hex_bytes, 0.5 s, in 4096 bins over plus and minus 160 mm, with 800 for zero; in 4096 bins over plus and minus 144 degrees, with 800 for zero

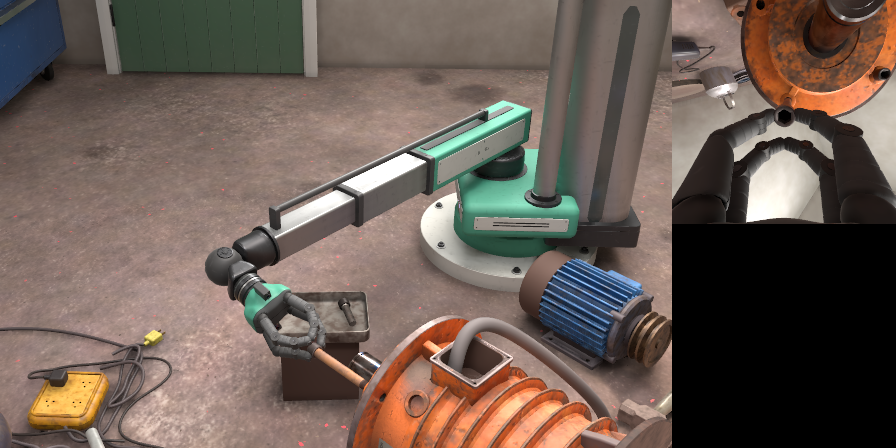R -52 884 1081, 68 18 -71, 73 -31 61, 16, tips 18 -14 147, 18 17 146, -18 5 143, -18 -5 143. Camera 1184, 0 51 86, 100 1 0

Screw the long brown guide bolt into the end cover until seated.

87173E805826822B1BFEC8008147EE8007EA7F08007EE7F48008117F8
